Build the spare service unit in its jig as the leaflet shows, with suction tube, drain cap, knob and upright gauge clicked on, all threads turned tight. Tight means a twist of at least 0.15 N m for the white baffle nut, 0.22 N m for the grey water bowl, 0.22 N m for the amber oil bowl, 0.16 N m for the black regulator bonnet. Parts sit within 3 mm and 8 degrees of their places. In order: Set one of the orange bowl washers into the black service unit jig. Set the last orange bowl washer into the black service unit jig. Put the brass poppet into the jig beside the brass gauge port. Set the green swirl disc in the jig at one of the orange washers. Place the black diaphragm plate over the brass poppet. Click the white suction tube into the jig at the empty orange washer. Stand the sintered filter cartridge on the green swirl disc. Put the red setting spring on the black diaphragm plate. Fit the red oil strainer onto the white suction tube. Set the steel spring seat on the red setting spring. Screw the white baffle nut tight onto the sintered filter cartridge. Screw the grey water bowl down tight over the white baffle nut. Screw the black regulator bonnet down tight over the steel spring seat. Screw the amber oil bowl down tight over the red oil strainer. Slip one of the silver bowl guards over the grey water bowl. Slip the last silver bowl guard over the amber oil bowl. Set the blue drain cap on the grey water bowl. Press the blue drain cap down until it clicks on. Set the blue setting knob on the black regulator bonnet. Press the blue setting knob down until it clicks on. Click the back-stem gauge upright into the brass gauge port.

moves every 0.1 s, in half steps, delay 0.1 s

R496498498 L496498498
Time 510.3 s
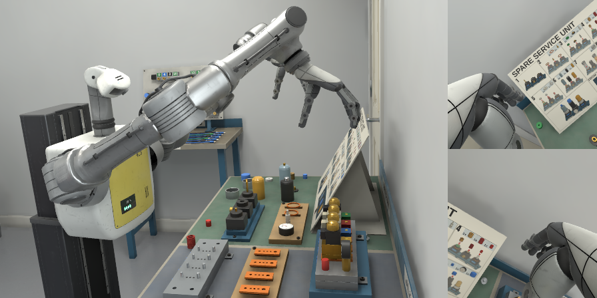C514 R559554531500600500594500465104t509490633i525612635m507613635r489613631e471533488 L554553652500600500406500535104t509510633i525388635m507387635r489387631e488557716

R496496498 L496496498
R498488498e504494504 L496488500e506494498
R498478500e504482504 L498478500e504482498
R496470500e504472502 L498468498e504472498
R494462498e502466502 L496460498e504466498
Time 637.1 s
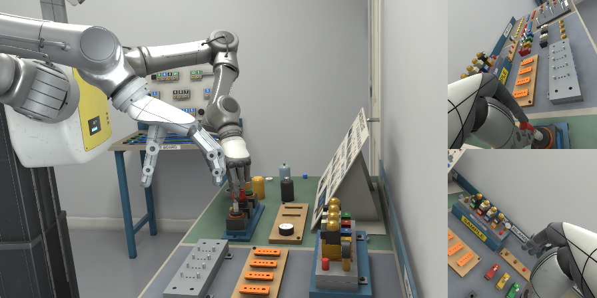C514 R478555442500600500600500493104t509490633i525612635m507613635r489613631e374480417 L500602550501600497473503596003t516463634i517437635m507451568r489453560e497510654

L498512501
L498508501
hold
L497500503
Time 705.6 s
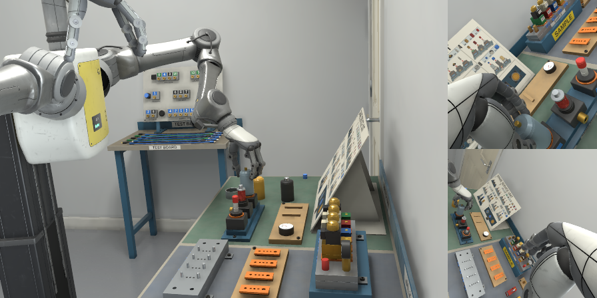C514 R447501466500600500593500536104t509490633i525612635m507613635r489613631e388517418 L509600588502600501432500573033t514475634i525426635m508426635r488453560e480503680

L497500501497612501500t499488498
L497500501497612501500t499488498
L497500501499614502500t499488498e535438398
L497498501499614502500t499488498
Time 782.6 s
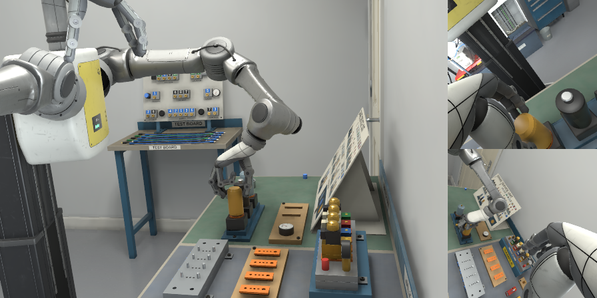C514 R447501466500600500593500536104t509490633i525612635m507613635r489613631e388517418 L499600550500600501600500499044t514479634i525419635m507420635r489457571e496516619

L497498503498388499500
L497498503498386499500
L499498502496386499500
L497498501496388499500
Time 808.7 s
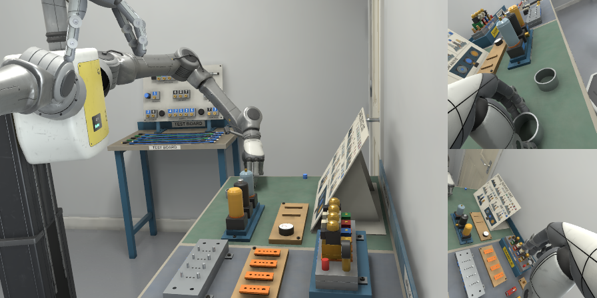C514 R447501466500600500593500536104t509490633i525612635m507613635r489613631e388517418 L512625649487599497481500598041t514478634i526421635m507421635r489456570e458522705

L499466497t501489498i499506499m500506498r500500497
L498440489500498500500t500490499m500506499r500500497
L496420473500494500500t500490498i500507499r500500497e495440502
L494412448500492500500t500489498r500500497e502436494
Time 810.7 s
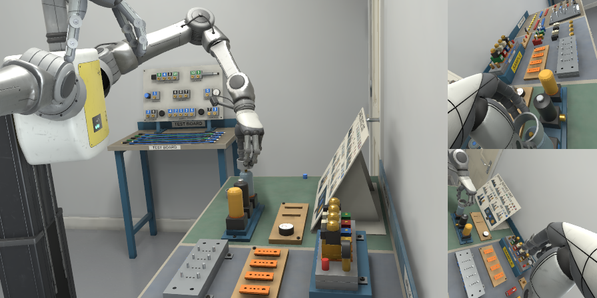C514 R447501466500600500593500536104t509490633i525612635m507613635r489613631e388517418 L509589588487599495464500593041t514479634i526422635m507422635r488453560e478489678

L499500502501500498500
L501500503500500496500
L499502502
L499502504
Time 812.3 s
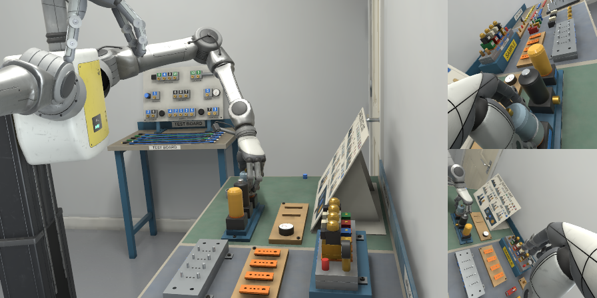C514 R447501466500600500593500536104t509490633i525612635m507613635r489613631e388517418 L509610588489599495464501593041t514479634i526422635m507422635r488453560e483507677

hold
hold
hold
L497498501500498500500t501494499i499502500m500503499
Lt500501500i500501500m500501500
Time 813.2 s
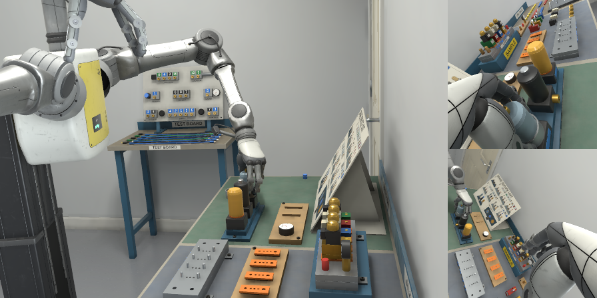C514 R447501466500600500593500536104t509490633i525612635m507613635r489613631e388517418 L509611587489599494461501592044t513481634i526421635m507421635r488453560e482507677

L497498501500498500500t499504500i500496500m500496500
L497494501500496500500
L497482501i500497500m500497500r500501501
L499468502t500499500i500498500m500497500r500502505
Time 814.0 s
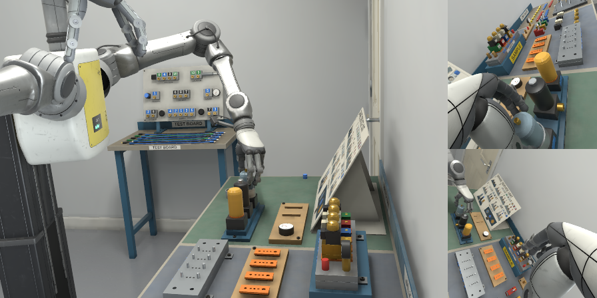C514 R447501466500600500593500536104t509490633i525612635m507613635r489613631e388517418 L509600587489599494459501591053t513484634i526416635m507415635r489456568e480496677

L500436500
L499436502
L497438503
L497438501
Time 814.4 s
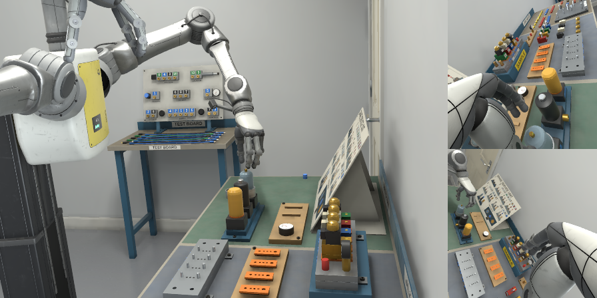C514 R447501466500600500593500536104t509490633i525612635m507613635r489613631e388517418 L509587587489599494459501591053t513484634i526415635m507415635r489456571e477485677

L497444501
L499452502
L499472504
hold
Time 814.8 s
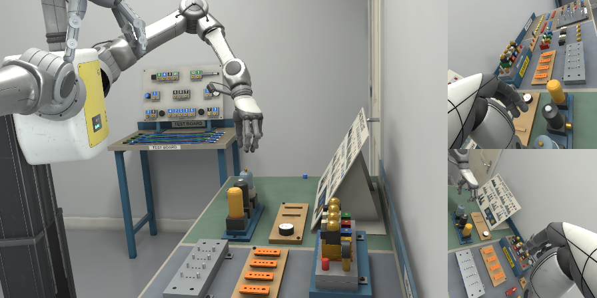C514 R447501466500600500593500536104t509490633i525612635m507613635r489613631e388517418 L509576587489599494460501591053t513484634i526415635m507415635r489456571e473477677

hold
hold
L497498501
hold
L498496499
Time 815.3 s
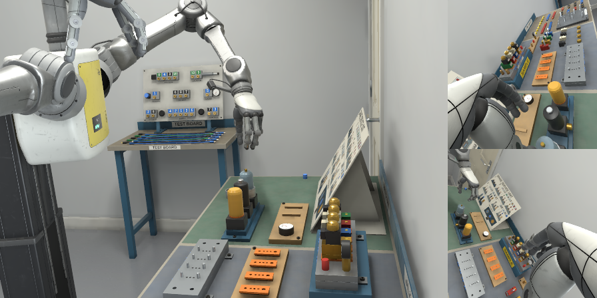C514 R447501466500600500593500536104t509490633i525612635m507613635r489613631e388517418 L509576587489599494459501591053t513484634i526415635m507415635r489456571e473477677

L506488490495498496500
L520472469486492492500
L536452452475484486500
L553430441469476481500
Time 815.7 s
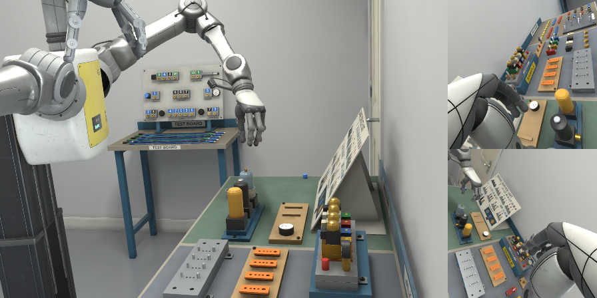C514 R447501466500600500593500536104t509490633i525612635m507613635r489613631e388517418 L514570581495599484455512588053t513484634i526415635m507415635r489456571e474480678

L566410440463468479500
L580394449461458479500e503526514
L589388470465448480500e504534519
L588392500472440485500e502542522
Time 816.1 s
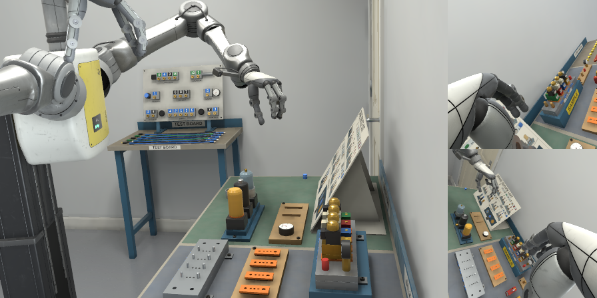C514 R447501466500600500593500536104t509490633i525612635m507613635r489613631e388517418 L534546569519590461432541561053t513484634i526415635m507415635r489456571e474484680

L582408532479436492500e501546524
L567430560487434499500e500544523
L546454580497436507500e498542521
L521478591508442518500e497538520
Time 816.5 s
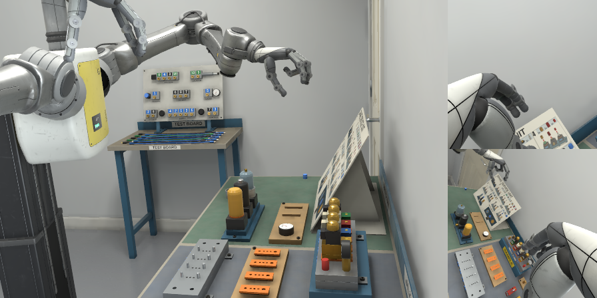C514 R447501466500600500593500536104t509490633i525612635m507613635r489613631e388517418 L547534579534588465414543526053t513484634i526415635m507415635r489456571e473491685

L493498596515452527500e495534519
L469510593521460534500e495532518
L454516585522470536500e497530514
L445518575525480535500e496520511
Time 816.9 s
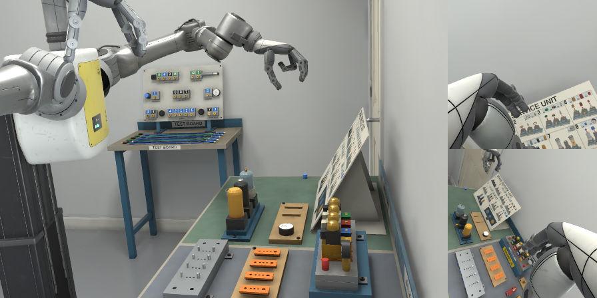C514 R447501466500600500593500536104t509490633i525612635m507613635r489613631e388517418 L543535599520597485402520503053t513484634i526415635m507415635r489456571e472498690

L444514562522488532500e497518507
L449510549520492527500e498512506
L461506534514496518500e499508502
L478502519509498510500e503506497
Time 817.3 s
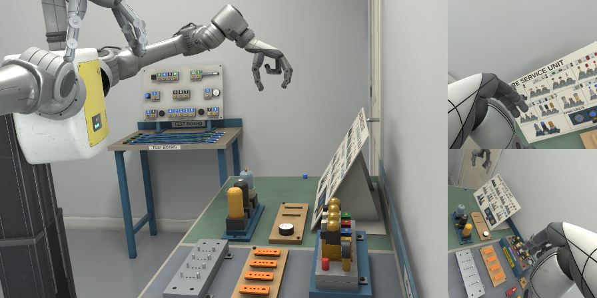C514 R447501466500600500593500536104t509490633i525612635m507613635r489613631e388517418 L532538610502600498400502498053t513484634i526415635m507415635r489456571e470501692

Le503502497
L495500502
hold
hold
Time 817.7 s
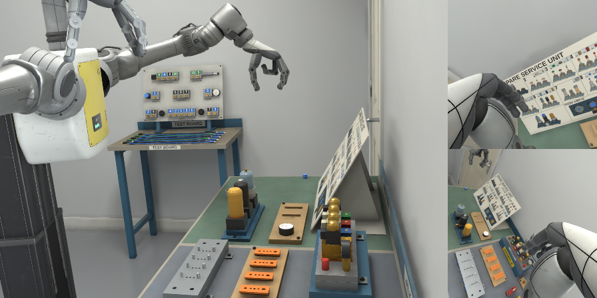C514 R447501466500600500593500536104t509490633i525612635m507613635r489613631e388517418 L531538610500600500400500497053t513484634i526415635m507415635r489456571e470501692

hold
hold
L499498504
L498498506
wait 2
L484512507500502500500i500499500m500499500
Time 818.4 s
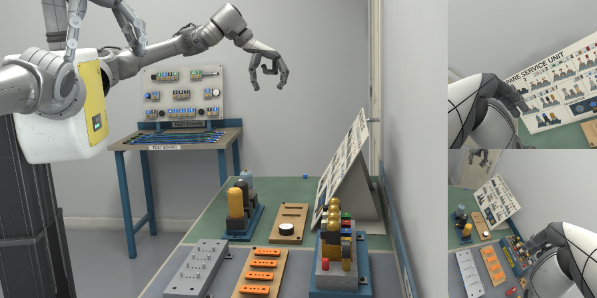C514 R447501466500600500593500536104t509490633i525612635m507613635r489613631e388517418 L531538611500600500400500497053t513484634i526415635m507415635r489456571e470501693

L472528513500504500500t500501500
L460550521497510501500
L451568526496514500500
L446580529496518500500
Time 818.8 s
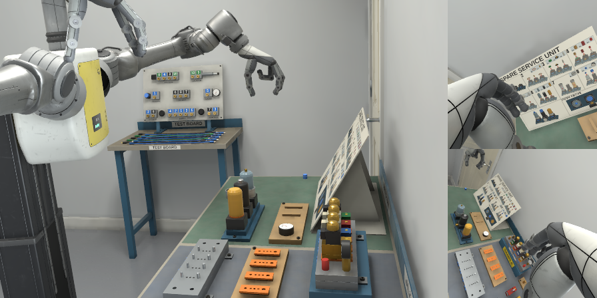C514 R447501466500600500593500536104t509490633i525612635m507613635r489613631e388517418 L525546613500600499400500502054t513484634i526415635m507414635r489456571e464507699

L444586528493518502500
L445588526493518502500
L447588527495518502500
L448590525496518500500e444538539
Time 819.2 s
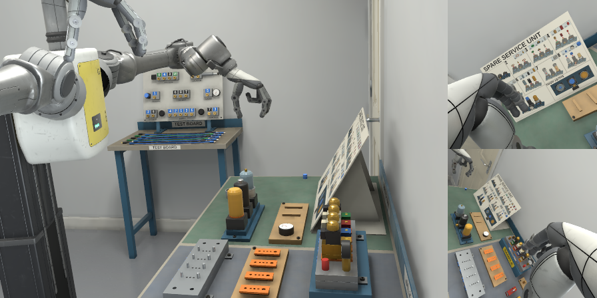C514 R447501466500600500593500536104t509490633i525612635m507613635r489613631e388517418 L514565619499600495401500516054t513485634i526415635m507414635r489456571e452517709

L450592524496518500500
L455594523495520502500
L460596521495520502500
L462598520495518502500
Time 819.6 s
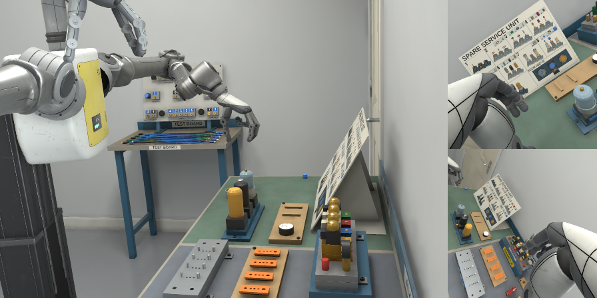C514 R447501466500600500593500536104t509490633i525612635m507613635r489613631e388517418 L504585623497600493405500530054t513485634i526415635m507414635r489456571e441526716

L468598518495518502500
L473598513495518502500
L481594510495516502500
L487578506496512500500e490534498
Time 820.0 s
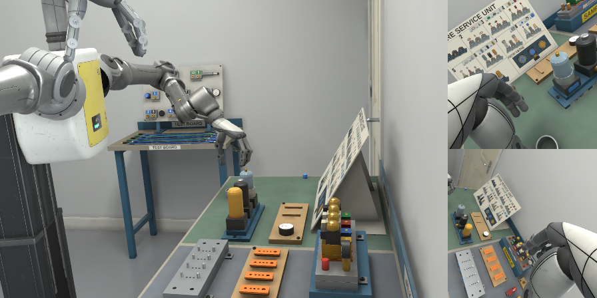C514 R447501466500600500593500536104t509490633i525612635m507613635r489613631e388517418 L498606626494599490409499542054t513485634i526415635m507414635r489456571e434536717

L492556503497510501500e497524497
L495540502497506501500e498524495
L497530501e500520496
L497516501500502500500e501512496
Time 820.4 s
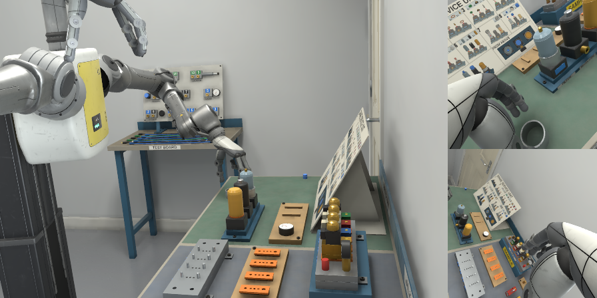C514 R447501466500600500593500536104t509490633i525612635m507613635r489613631e388517418 L497618627493599488412500548054t513485634i526415635m507414635r489456571e433541717

Le503502499
hold
hold
hold
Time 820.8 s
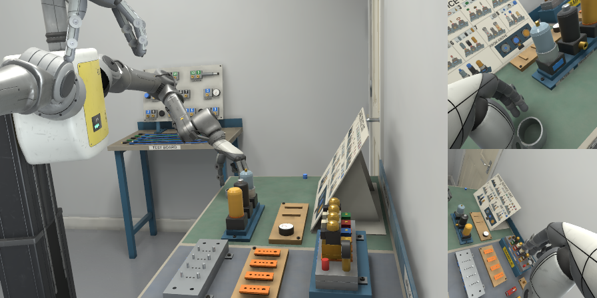C514 R447501466500600500593500536104t509490633i525612635m507613635r489613631e388517418 L497619627493599488413499549054t513485634i526415635m507414635r489456571e433541717

hold
L500498500
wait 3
L498514499
L499528497
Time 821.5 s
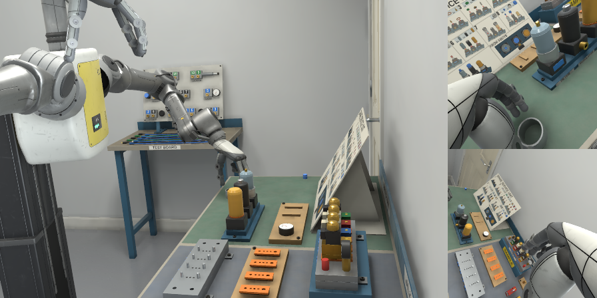C514 R447501466500600500593500536104t509490633i525612635m507613635r489613631e388517418 L497619627493599488413499549054t513485634i526415635m507414635r489456571e434542716

L498530499
L499522502499498497500
L497512501
L497504501500500500500
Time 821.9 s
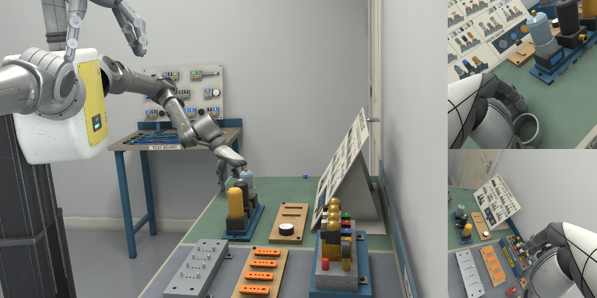C514 R447501466500600500593500536104t509490633i525612635m507613635r489613631e388517418 L497625626493599488412500548054t513485634i526415635m507414635r489456571e433547716

hold
hold
Lt500498500i500502500m500502500
Lt501495500i500505500m500505500
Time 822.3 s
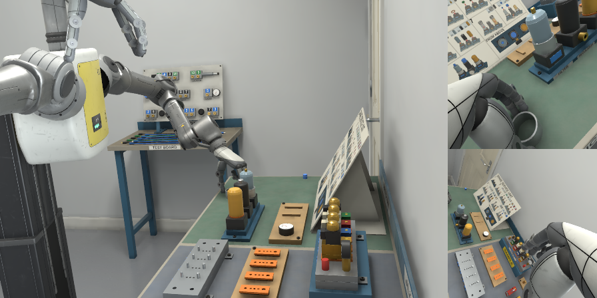C514 R447501466500600500593500536104t509490633i525612635m507613635r489613631e388517418 L497625626493599488412500548054t513484634i526415635m507414635r489456571e433547715

Lm500505500
Lt501496500i500505500m500505500
Lt501496500i500504500m500505500
Li500504500m500505500
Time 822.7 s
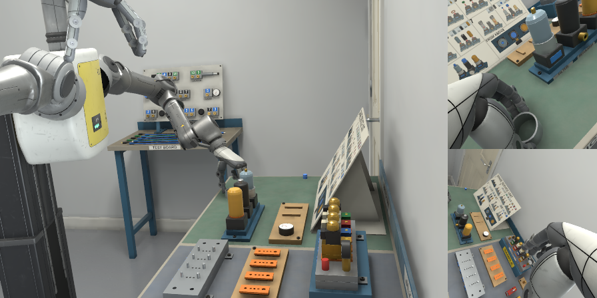C514 R447501466500600500593500536104t509490633i525612635m507613635r489613631e388517418 L497625626493599488412500548043t514480634i526421635m507420636r489456571e433547715

Lt500499500i499500500m500501500
Lt500495499i499501500m500502499r500500499
Lt501490498i499503499m500503498r500500497
Lt501488498i500505499m500505498
L498494499t500490498r500500497
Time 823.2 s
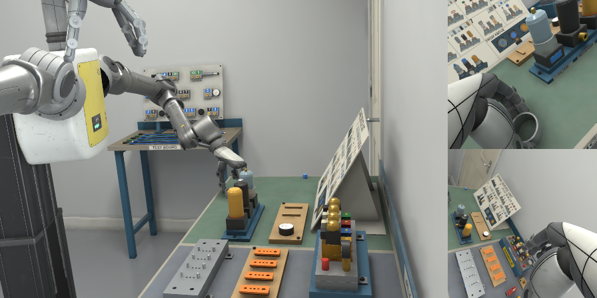C514 R447501466500600500593500536104t509490633i525612635m507613635r489613631e388517418 L497625626493599488412500548041t514478634i526421635m507421635r489456569e433547715

L498476499t500489499i499506500m500506499r500500497
L499454497500502500500t500490499r500500497
L499430491500508500500t500489499i499506499r500500497
L499412480500512500500t500489498r500499497
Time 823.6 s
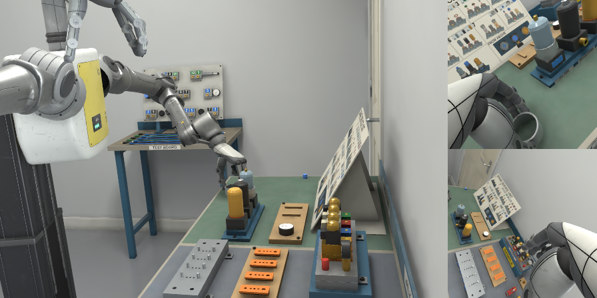C514 R447501466500600500593500536104t509490633i525612635m507613635r489613631e388517418 L497619626493599488413500549041t514479634i525422636m507422635r489456565e434540717

L500408461500516500500t500489498r500499497
L500412444500518500500t500489498r500499497e548448486
L501422425500518500500t500489498r500499498e564464473
L503436415500518500500t500489498e576482458
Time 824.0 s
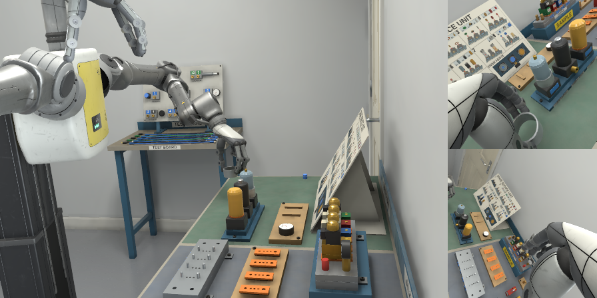C514 R447501466500600500593500536104t509490633i525612635m507613635r489613631e388517418 L497600616492599489419500559041t514479634i526422635m507422635r489455561e444530714

L502450405500518500500t500489498i500505499r500498499e581498452
L502460400500518500500t500489498e585506441
L502470396498516499500t500489498e586506432
L502478396498516499500t500489498e583512423
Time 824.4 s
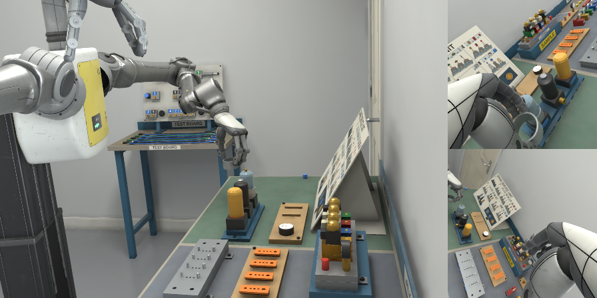C514 R447501466500600500593500536104t509490633i525612635m507613635r489613631e388517418 L498590593490599490429500570041t514479634i526422635m507422635r489453560e462530701

L502480394500518500500t500489498
L502482394500518500500t500489498
L500486393498518499500t500489498
L500490395498518499500t500489498
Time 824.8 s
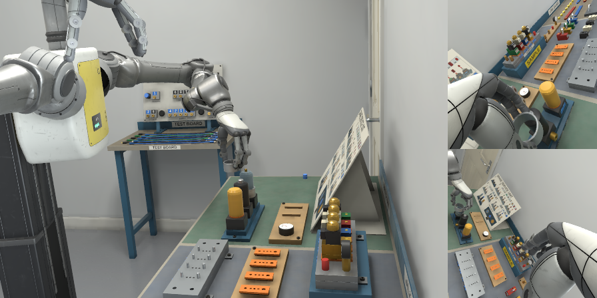C514 R447501466500600500593500536104t509490633i525612635m507613635r489613631e388517418 L499587573489599492437499578041t514479634i526422635m507422635r489453560e478532683

L501498404498516499500t500489498
L503508415498514499500t500489498e541510417
L501518441498510499500t500489498e526514439
L498524467498506499500t500489498e511520466
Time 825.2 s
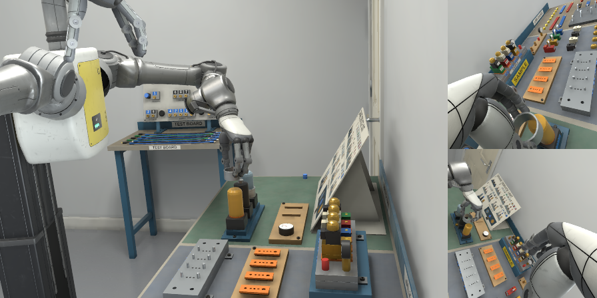C514 R447501466500600500593500536104t509490633i525612635m507613635r489613631e388517418 L500588552488599493447499585041t514478634i526422635m507422635r489453560e487534666

L497516490t500489498e502514488
Lt500489498
Lt500489498
Lt500489498
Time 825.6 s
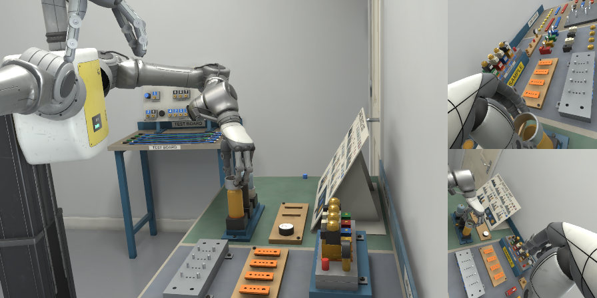C514 R447501466500600500593500536104t509490633i525612635m507613635r489613631e388517418 L500591550488599493448500586041t514478634i526422635m507422635r489453560e487536664

L497500501t500489498
L497502501t500489498
L497506501t500489498
L499508504t500489498
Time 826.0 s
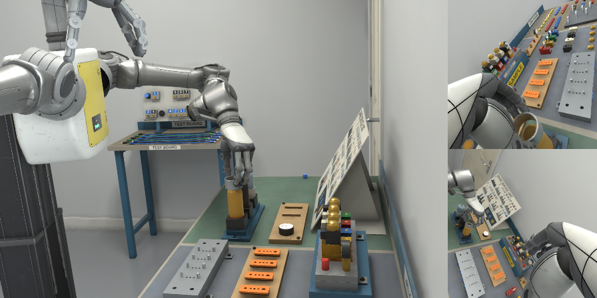C514 R447501466500600500593500536104t509490633i525612635m507613635r489613631e388517418 L500591550488599493448500585041t514478634i526422635m507422635r489453560e487536664

L499512504t500489498m499505499
L497522501t500489498
L497532501t500489498
L499538502t500489498
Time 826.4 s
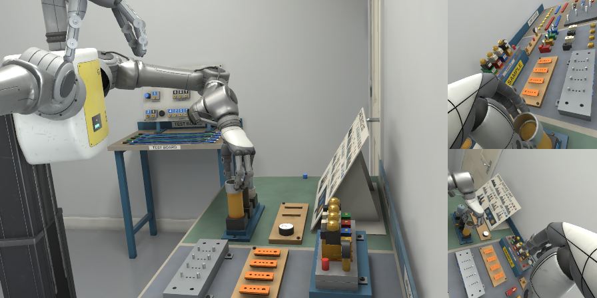C514 R447501466500600500593500536104t509490633i525612635m507613635r489613631e388517418 L500595550488599493448500586041t514478634i526422635m506422635r489453560e487540664

L499540504t500489498
L497540503t500489498
L497540501t499489498
L497540501t499489498
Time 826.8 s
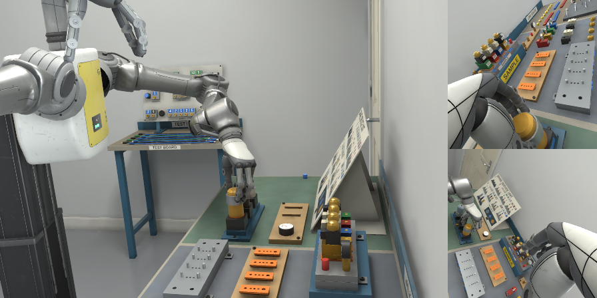C514 R447501466500600500593500536104t509490633i525612635m507613635r489613631e388517418 L500604550488599493448500586041t514478634i526422635m506422635r489453560e485547664

L497536501t499489498
L497526501t499489498
L497512503t499489498
Lt499489498
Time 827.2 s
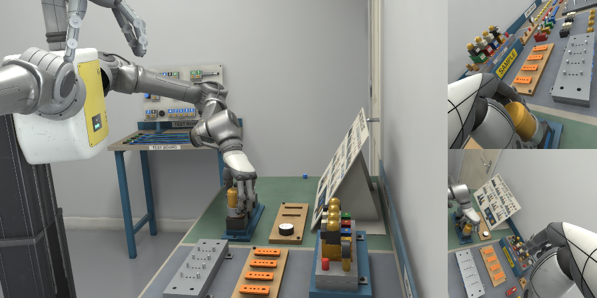C514 R447501466500600500593500536104t509490633i525612635m507613635r489613631e388517418 L500611550488599493448500585041t514479634i526422635m506422635r489453560e483551663

L499500502t499489498
Lt499489498
Lt499489498
Lt499492499i499504500m500504499
L497498501t500497500i500501500m500501500
L497498501500498500500t500501500i500499500m500499500
L497498501500496500500
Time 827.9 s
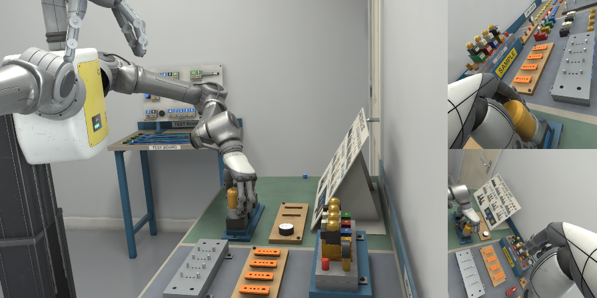C514 R447501466500600500593500536104t509490633i525612635m507613635r489613631e388517418 L500611550488599493448500585043t514480634i526421635m506421636r489453560e483552663

Lt500501500i500499500m500499500
L497498501498498499500i500499500m500499500
L497498501498498499500t500503500i500497500m500497500
L497498501500496500500t499505500i500495500m500495500r500502503
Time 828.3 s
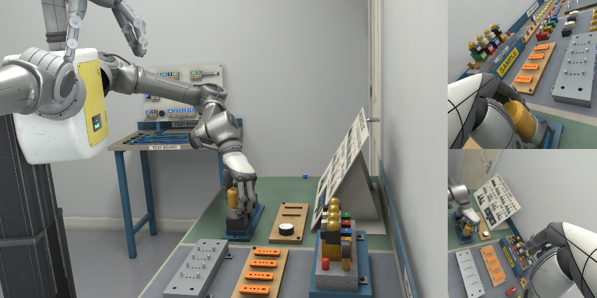C514 R447501466500600500593500536104t509490633i525612635m507613635r489613631e388517418 L500611550488599492446500584046t513481634i526419635m506419636r489453560e483553663

L497496501t499504500r500503507
L497480501t500501500r500503507
L497462501r500501506
L497446503r500500504e515458501
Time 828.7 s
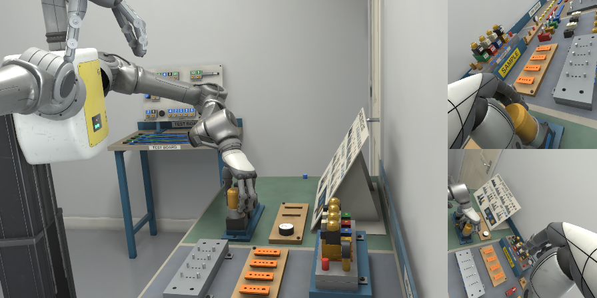C514 R447501466500600500593500536104t509490633i525612635m507613635r489613631e388517418 L500607549488599492445500583053t513484634i526415635m506415636r489456568e484551663

L499436504t500499500r500500503e516450502
L499438502e515452501
L497448501e511460498
L497468501
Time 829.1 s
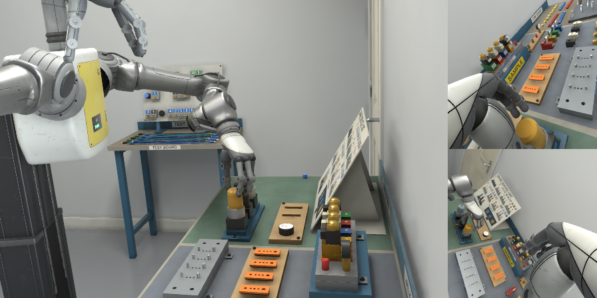C514 R447501466500600500593500536104t509490633i525612635m507613635r489613631e388517418 L500595550488599492445500583052t513484634i526415635m506415636r489456571e486541664

hold
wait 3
Li499499500
Lt499503500i498495501m500505498
Lt498511501i496487502m499522486
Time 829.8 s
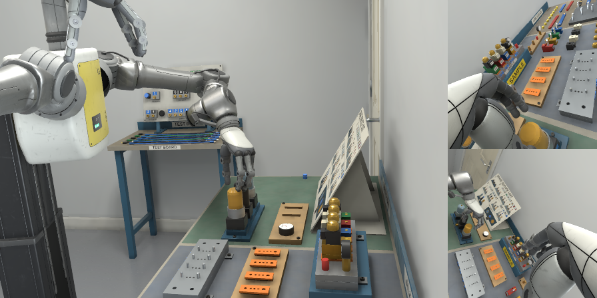C514 R447501466500600500593500536104t509490633i525612635m507613635r489613631e388517418 L500594550488599492445500583053t513484634i525414636m506416635r489456571e487540664

Lt497520500i494479500m499535465
Lt496522499i493479498m500529456
Lt498515498i495487497m501514466
Lm501503480
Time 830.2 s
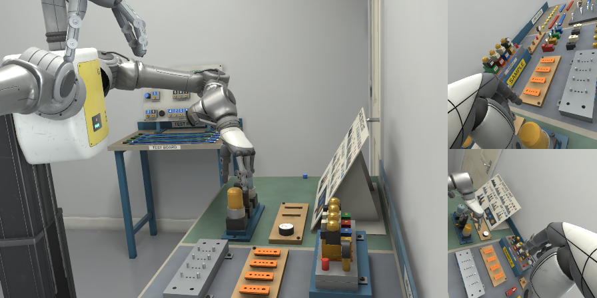C514 R447501466500600500593500536104t509490633i525612635m507613635r489613631e388517418 L500594550488599492445500583071t509508634i518389635m506453589r489456571e487540664

hold
Lt500501500m500500496
Li499500500
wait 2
L501476509t500498500i500506501
